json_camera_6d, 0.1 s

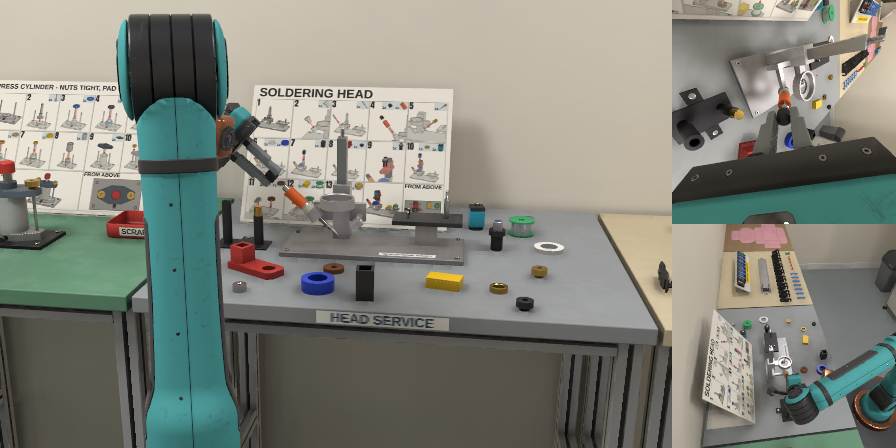R -120 -90 1456, 74 67 7, 65 -69 -31, 18. Camera 468, 0 -96 -28
{"arm": {"position": [-0.120, -0.090, 1.456], "rotation": [0.153, -0.277, 0.948, 0.652, -0.693, -0.308], "gripper": 0.018}}

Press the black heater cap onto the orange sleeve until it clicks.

{"arm": {"position": [-0.119, -0.090, 1.455], "rotation": [0.154, -0.277, 0.948, 0.652, -0.693, -0.308], "gripper": 0.000}}
